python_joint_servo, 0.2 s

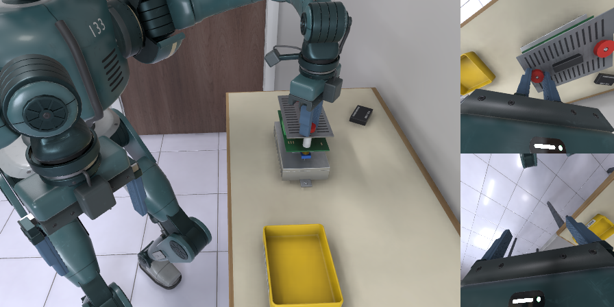R joints 108 42 -89 113 -72 97 -108, 391 -144 946, 0 0 -100, 0 100 0, 110. L joints 107 61 -100 108 99 -92 50, 433 292 889, 0 0 -100, -8 100 0, 23. Torso joints 262. Base. Camera 710 -232 1325, -52 54 -66, 74 67 -3
right.servo_j([1.882, 0.735, -1.547, 1.974, -1.265, 1.688, -1.881])
right.gripper.move(0.110)
left.servo_j([1.873, 1.072, -1.754, 1.880, 1.730, -1.607, 0.877])
left.gripper.move(0.023)
torso.move(0.262)
base.move(0.000, 0.000, 0.000)

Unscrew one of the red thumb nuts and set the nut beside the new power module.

right.servo_j([1.883, 0.735, -1.546, 1.974, -1.263, 1.689, -1.881])
left.servo_j([1.886, 1.075, -1.764, 1.878, 1.741, -1.601, 1.342])
left.gripper.move(0.000)
